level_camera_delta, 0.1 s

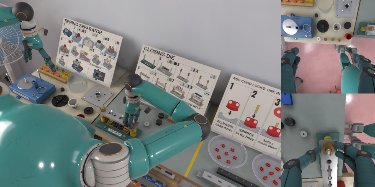R -10 881 713, 1 100 -2, -49 -2 -87, 32, tips 0 -25 146, 12 24 147, -12 24 147. L -416 666 852, 0 100 0, 87 0 -49, 126, tips 0 75 145, 12 -74 147, -12 -74 147. Base. Camera 1794, 2 70 71, 100 -3 0

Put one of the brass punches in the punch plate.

R500494500500500500499t500500500i500500500m500500500 B500500500
